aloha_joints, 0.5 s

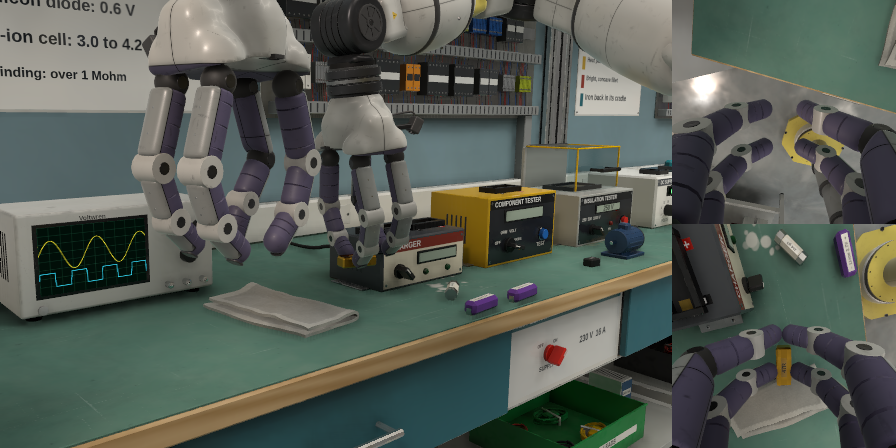R joints -45 123 44 118 -70 81 108, 540 -467 895, -11 -6 -99, -51 86 0, 0, tips 29 -15 231, 29 10 230, -29 20 234, -29 -22 234. L joints 98 5 -80 80 -84 102 -45, 671 -73 987, 0 0 -100, -52 -86 0, 31, tips 29 28 235, 29 -28 235, -29 -28 235, -29 28 235. Torso joints 535. Camera 535 566 1103, 6 -98 -16, -100 -6 1
[1.707, 0.089, -1.404, 1.398, -1.467, 1.773, -0.783, 0.15, 0.029, 0.028, 0.235, 0.029, -0.028, 0.235, -0.029, -0.028, 0.235, -0.029, 0.028, 0.235, -0.782, 2.147, 0.762, 2.063, -1.219, 1.412, 1.882, 0.00, 0.029, -0.015, 0.231, 0.029, 0.010, 0.230, -0.029, 0.020, 0.234, -0.029, -0.022, 0.234, 0.535]

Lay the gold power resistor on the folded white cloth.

[1.706, 0.092, -1.403, 1.402, -1.468, 1.769, -0.783, 0.16, 0.029, 0.029, 0.235, 0.029, -0.028, 0.235, -0.029, -0.028, 0.235, -0.029, 0.028, 0.235, -0.934, 2.318, 0.846, 1.812, -1.216, 1.371, 1.486, 0.00, 0.029, -0.017, 0.232, 0.029, 0.014, 0.232, -0.029, 0.013, 0.232, -0.029, -0.014, 0.232, 0.535]
